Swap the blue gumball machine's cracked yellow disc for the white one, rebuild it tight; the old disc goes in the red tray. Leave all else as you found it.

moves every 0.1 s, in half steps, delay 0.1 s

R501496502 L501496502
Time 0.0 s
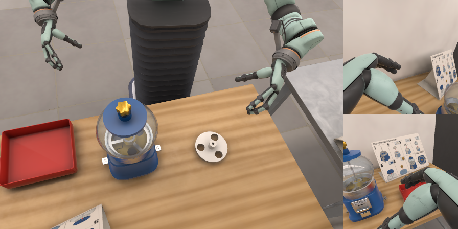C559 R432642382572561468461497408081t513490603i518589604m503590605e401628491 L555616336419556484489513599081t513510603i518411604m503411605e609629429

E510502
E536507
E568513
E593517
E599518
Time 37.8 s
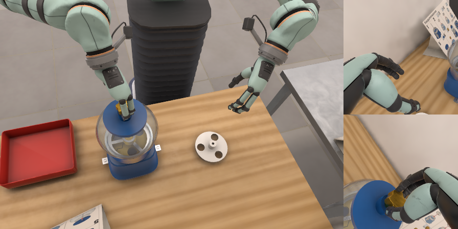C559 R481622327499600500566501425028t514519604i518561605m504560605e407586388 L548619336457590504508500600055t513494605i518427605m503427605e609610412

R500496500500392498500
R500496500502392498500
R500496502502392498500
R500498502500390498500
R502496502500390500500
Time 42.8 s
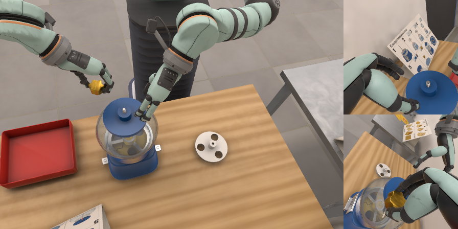C559 R462620339500600500598500482029t513519605i518560605m503560605e395587398 L490616325456590508517499599052t513493605i518428605m504428605e567597394

R470528524500536500500 L484494499
R470532524502536500500
R471536522500536500500
R471540520500536500500
R473542520500536500500
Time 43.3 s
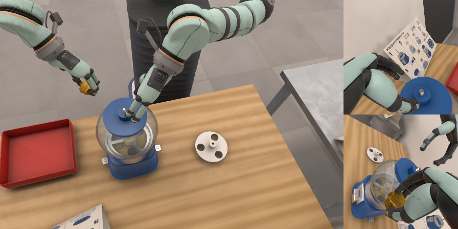C559 R453631345500600500586500449029t513519605i518560605m503560605e386585411 L488616325455589508518500598052t513493605i518428605m504428605e565597394

R475544518500536500500
R477548516500536500500
R479552514500536500500
R483554511500536502500
R485556511500536502500
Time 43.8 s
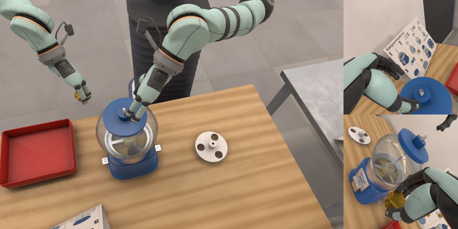C559 R447645348500600500564500423029t513519605i518560605m503560605e382587418 L488616325455589508518500598052t513493605i518428605m504428605e565597394

R487558509500536500500
R489562509500536500500
R490564507500538502500
R492566505498538502500
R496568502498538502500
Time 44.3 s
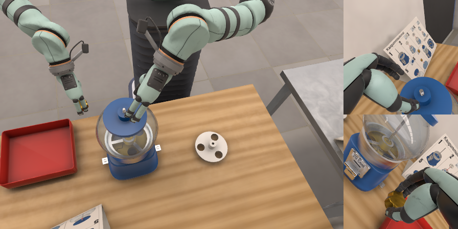C559 R443664350501600501533500406029t513519605i518560605m503560605e383600421 L488616325455589508518500598052t513493605i518428605m504428605e565597394

R498570502500536502500
R498582500500528502500
R498590500498518500500
R500584502498508500500
R502572502
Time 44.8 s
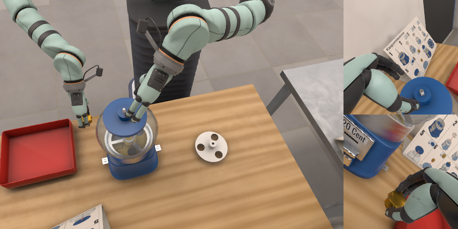C559 R442687349501600500512500401029t513519605i518560605m503560605e391619424 L488616325455589508518500598052t513493605i518428605m504428605e564597394

R502558502
R502542502500500502500
R500528502
R500518502
hold
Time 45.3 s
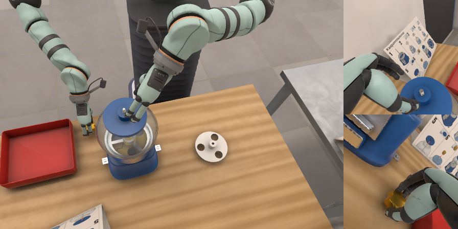C559 R442699349500600501511501401029t513519605i518560605m503560605e395625424 L488616325455589508518500598052t513493605i518428605m504428605e564597394

R502498502
R502496502
hold
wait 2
L502496504
R502494500 L504496504
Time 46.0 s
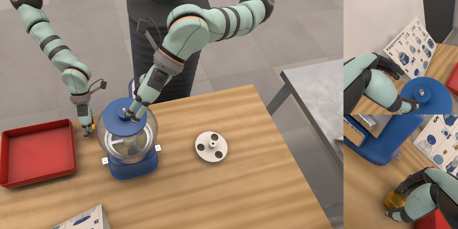C559 R442699349500600501511500401029t513519605i518560605m503560605e395625425 L488616325455589508518500598052t513493605i518428605m504428605e564597394

L504496504
hold
R502496502
hold
Rt500508498i500495499m500497499 L498504504
Rt501500500i500499500m500499500 L490518505
Rt500499500i500501500m500501500 L482534507t500495500i500505500m500505500
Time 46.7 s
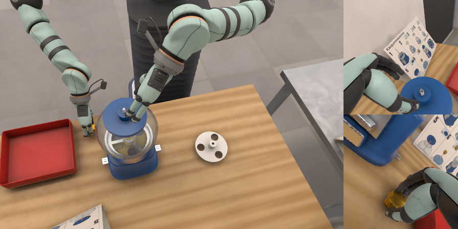C559 R442699349500600500511500401029t513518605i518560605m503560605e395625424 L487617325455589508518500598052t513493605i518428605m504428605e564598394

Rt500499500i500502500m500502500 L478544508
Rt500499500i500503500m500503500 L478544508i500505500m500505500
Rt500498500i500503500m500503500 L482536507t500496500i500505500m500505500
R502490502t499491500i500508500m500508500 L490522507t500496500i500505500m500505500
R502476502 L498508504t500496500i500505500m500505500
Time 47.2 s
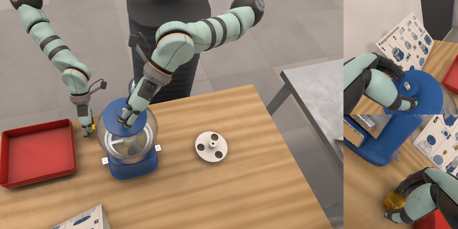C559 R442699349500600500511500401036t514515605i518564605m503564605e395625424 L482629326455589508518500598040t513487605i518435605m504435605e560602396

R500456502t499494500 Lt500496500i500505500m500505500
R502436502 Lt500496500i500505500m500505500
R502424502m501501500e473458490 Lt500496500i500505500m500505500
R500422502 Lt500495500i501500500m500505500
R500432502500500500500 Lt500498499i500502499m500501499
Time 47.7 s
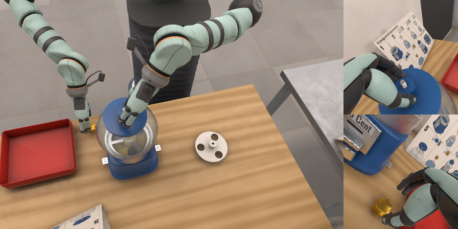C559 R442684349500600500511500401050t512508605i518570605m503570605e389616423 L481629326455589508518500598029t513483605i518441606m504441606e560603396

R502450502 Lt500492498i500506498m500503498
R502470502 Lt501485497i499510498m500505498
R500486502 Lt501483496i499511498
Lm500506498
Lm500507498
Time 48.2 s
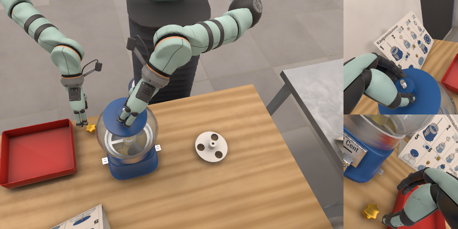C559 R442675349500600500511500401050t512508605i518570605m504570605e387612422 L481629326455589508518500598026t513481604i518442605m503442605e560603396

Lt501487497i500509498m500506499
L502486504t501489498i500507498m500505499
L502470504
L502452504m501505498
L502436504
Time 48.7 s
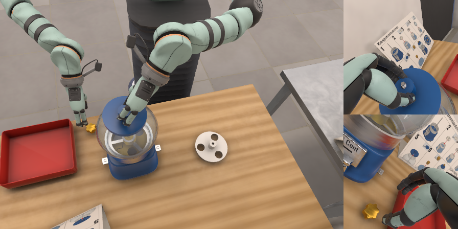C559 R442675349500600500511500401050t512508605i518570605m504570605e387612422 L481626326455589508518500598026t513481605i518443605m503442606e560600395

L506434504t501487497i499508498
L511440507t501485496m500506498
L521456515500496500500t502483496i499509498
L538470521500488500500
L558488532500484500500e564508502
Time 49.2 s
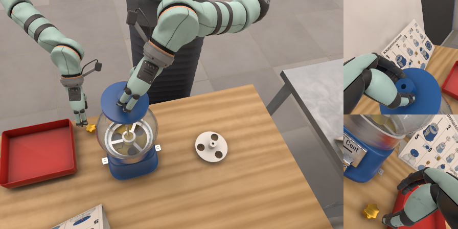C559 R442675349500600500511500401050t512508605i518570605m504570605e387612422 L485612328455589507515500599025t513481604i518443605m503442605e565596394

L577506543500484500500t501484496i499510497e585520508
L586522550502486500500e588534520
L588534552502486500500
L586542550502488500500
L582550548502488500500
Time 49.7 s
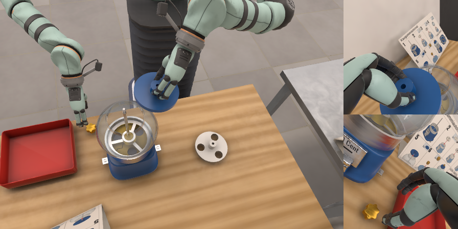C559 R443675349500600500512500401050t512508605i518570605m504570605e388612422 L506617339454589499500501600025t514480604i517443605m503442605e589606400

L580554549502488500500
L577556547502490500500
L577560547502490500500
L575566545502490498500
L573568543502490498500
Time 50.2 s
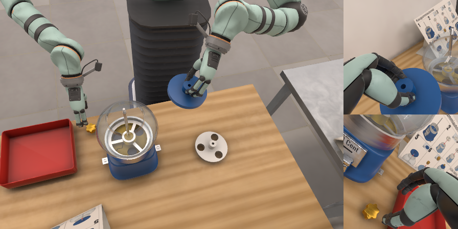C559 R442675349500600500511500401050t512508605i518570605m504570605e387612422 L527633351454589495489500599025t514480604i517443605m503442605e607618416

L569570543500490500500t500485496
L567572543500492500500
L565572542502492500500
L563574540502490500500
L561578538500490500500
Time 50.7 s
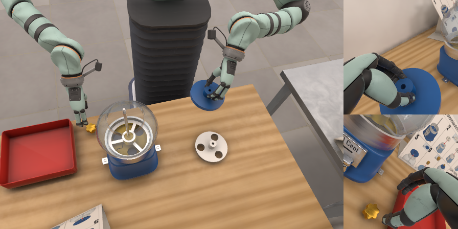C559 R442675349500600500511500401050t512508605i518570605m504570605e388612422 L545653362455589491481500598025t513480604i517443605m503442605e619626438

L559580538500488500500
L555580536500488500500
L551582535500488500500e508516562
L548586533500488498500e502516556
L540582527500490498500e495518546
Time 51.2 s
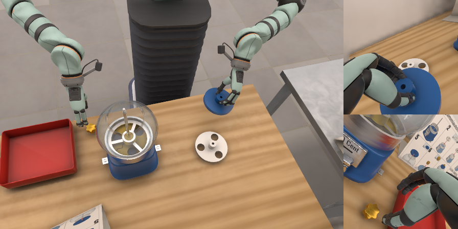C559 R443675349500600500511500401050t512508605i518570605m504570605e388612422 L560676371456589486470500595025t513480604i517443605m503442605e622632457

L525570520
L513558511
L506544506500500500500
L502532502t499484496m501507498
L500522502
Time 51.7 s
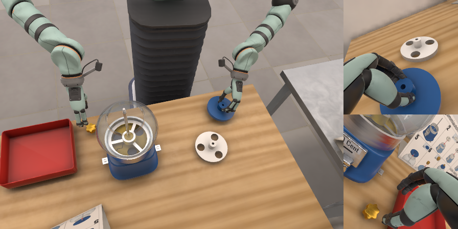C559 R443675349500600500511500401050t512508605i518570605m504570605e388612422 L565694375457589485467500595025t513480604i517443605m503442605e619636461

L498512502
L500504502
hold
hold
Lt501492498i500505499m500504499
L500498502500498500500t501500500i500501500m500501500
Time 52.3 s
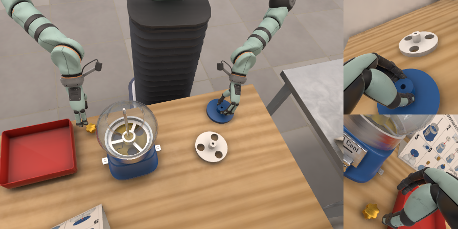C559 R442675349500600500511500401050t512508605i518570605m504570605e388612422 L565697375457589485467500594026t511481604i517444605m503442605e618637462

Lt500501500i500499500m500499500
Lt500501500i500498500m500498500
Lt500501500i500497500m500497500
L502494502t500502500i500497500m500497500
L508480503t500508500i500492500m500492500
L514464505t501510500i500489500m500489500
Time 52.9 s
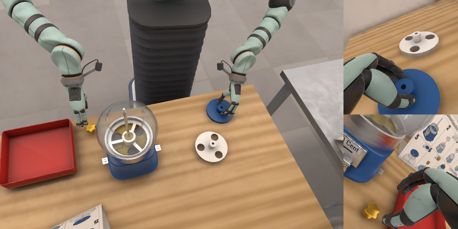C559 R442675349500600500511500401050t512508605i518570605m504570605e388612422 L566695375457589485466500594035t512485605i517438605m503437606e619636462

L512446503498504498500i500490500
L504432498498508496500t501499500i500499500m501500500e533464484
L481424485497516492500t500502500i500497500m500498500
L462420475495524486500t500508500i500492500m500493500
L450416467495528484500t500514500i500486500m500486500
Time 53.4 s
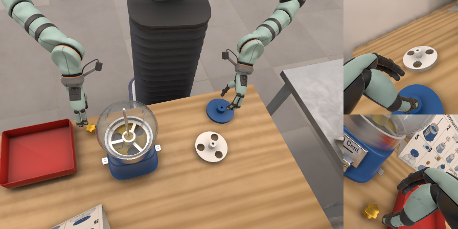C559 R443675349500600500511500401050t512508605i518570605m504570605e388612422 L563677372462591487478504597053t512493605i517428606m503428606e625628455

L441416466495526486500t500517499i500486500m500483500
L437418464495524486500t500513498i500488498m500487499
L435420464495524486500e480470413
L433420465495522488500
L431422463497522488500m500499500
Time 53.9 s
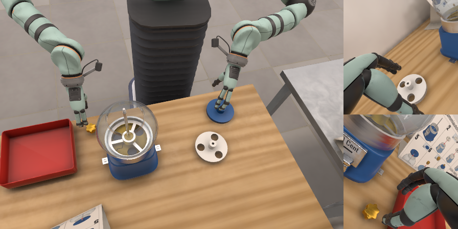C559 R443675349500600500511500401050t512508605i518570605m504570605e388612422 L547656362472595491501510599081t512510603i517414605m503411605e620621433

L431424463497522488500
L429426463495522488500
L427428463495522488500
L425430463495522488500
L423434465495522488500
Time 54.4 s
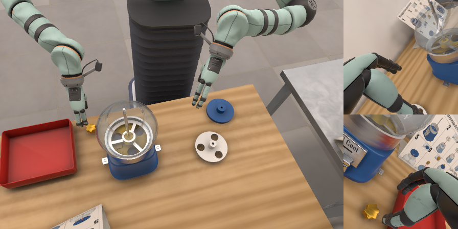C559 R442675349500600500511500401050t512508605i518570605m504570605e388612422 L527637351482598492524512596081t512511603i517414605m503410605e606610410

L423436465495522488500
L419438464493524488500
L417440464493526486500
L417446464493528486500
L415454466493528484500
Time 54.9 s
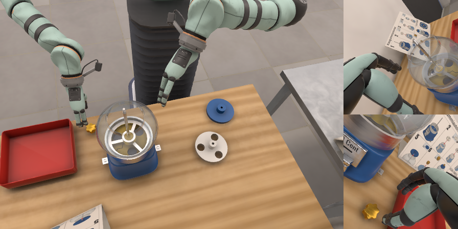C559 R442675349500600500511500401050t512508605i518570605m504570605e387612422 L504621340493599491548511587081t512511603i517414605m503410605e584596395

L420464470493530484500
L426474473493532484500
L438486476491532485500
L448496480491530485500
L459506485491528485500
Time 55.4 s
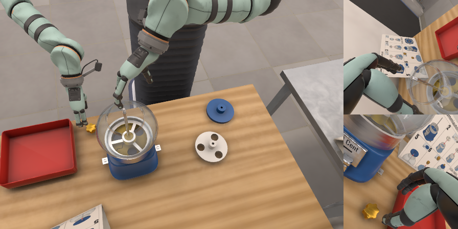C559 R442675349500600500511500401050t512508605i518570605m504570605e388612422 L485616332506599486572505569081t512511603i517414605m503410605e562586392

L469516490493524488500
L481524491496512494500
L491526493498504498500
L498516496
L502504502
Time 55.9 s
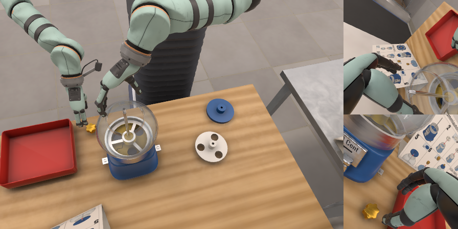C559 R442675349500600500511500401050t512508605i518570605m504570605e388612422 L479622329510598482580502560081t512511603i517414605m503410605e553587393

hold
hold
hold
Li500496499
Lt501505498i500490496m500496498
Lt500513493i500483491m500489494
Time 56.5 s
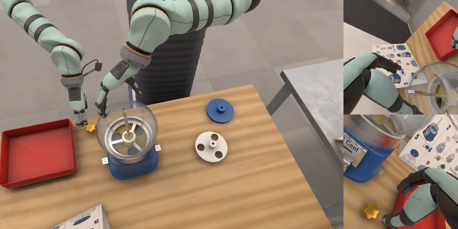C559 R442675349500600500511500401050t512508605i518570605m504570605e388612422 L480622329510598482580503560081t513512603i517410604m503410605e553587393

Lt499517489i500482488m500485490
Lt499515489i500484487m500485489
Lt501509492m500488491
Lt501504495
Li500499498
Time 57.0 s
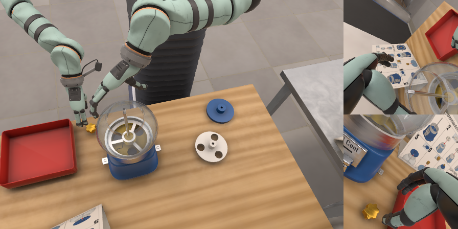C559 R442675349500600500511500401050t512508605i518570605m504570605e388612422 L480622329510598482580503560081t513530590i517389590m503390592e554587393

hold
L502506502t500496505i500506505m500506505
L504522498m500506505
L508536495t500496504i500506504m500506504
L510548493t500497502i500504503m500503502
